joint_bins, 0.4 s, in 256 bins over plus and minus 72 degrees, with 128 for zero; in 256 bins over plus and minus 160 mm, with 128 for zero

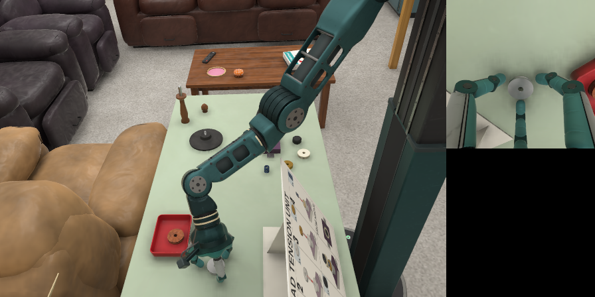R joints -33 36 38 42 -71 88, 449 322 16, 0 0 -100, 37 -93 0, 59, tips 0 -38 153, 33 19 153, -33 19 153. Torso joints 813. Base. Camera 346 836 844, 8 -76 -65, -100 -4 -7

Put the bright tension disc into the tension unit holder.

128 128 127 128 128 128 86 128 133 128 124 125 128 132 125 128 128 128 128 128
